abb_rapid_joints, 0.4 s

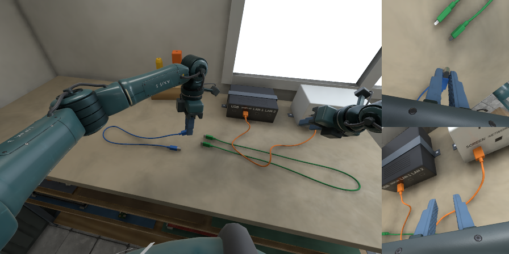R joints 49 49 -43 96 -125 62 40, 610 -263 112, 65 23 -72, 0 -95 -30, 28. L joints 77 18 -74 64 -100 104 -19, 534 120 79, -19 4 -98, -88 -45 15, 12. Torso joints 370. Base. Head 13 42. Camera 111 18 485, 73 16 -67, 22 -98 0
T_ROB_R: MoveAbsJ [48.7,49.2,-43.3,96.0,-125.0,61.9,40.5], vmax, fine, tool0;
T_ROB_R: g_MoveTo 27.9;
T_ROB_L: MoveAbsJ [77.2,18.0,-74.4,64.2,-99.8,104.1,-18.7], vmax, fine, tool0;
T_ROB_L: g_MoveTo 11.9;
Set_torso [370.4];
Set_base [0.0,0.0,0.0];
Set_head [12.6,42.0];

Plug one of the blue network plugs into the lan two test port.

T_ROB_R: MoveAbsJ [42.3,51.0,-39.4,109.8,-124.1,60.2,54.4], vmax, fine, tool0;
T_ROB_L: MoveAbsJ [78.4,16.8,-72.9,62.0,-91.8,103.2,-2.9], vmax, fine, tool0;
T_ROB_L: g_MoveTo 0.0;
Set_base [-0.1,0.0,0.0];
